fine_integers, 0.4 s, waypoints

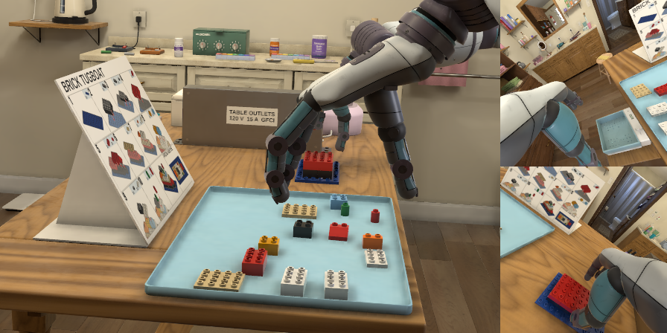R 771 -371 75, -2 -1 -100, 98 22 -2, 48, tips 22 11 153, 21 104 154, 9 55 87. L 582 542 215, 0 0 -100, -94 -33 0, 119, tips 22 14 152, 30 -130 154, 6 -130 154. Base. Camera 458 1436 438, 24 -94 -23, -97 -26 4
77074,-37070,7457,-19564,-24468,282,4833,2165,1070,15277,2105,10432,15403,896,5454,8687,58162,54198,21502,25587,-18169,-17,11900,2155,1358,15193,2990,-12960,15360,580,-13013,15447,0,0,0

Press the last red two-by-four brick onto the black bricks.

76544,-23018,9287,-15455,-27304,155,4798,2159,1139,15355,2105,10427,15502,896,5454,9287,58180,54220,21485,25586,-18168,-11,11900,2156,1358,15193,2991,-12959,15360,582,-13012,15448,2,14,1
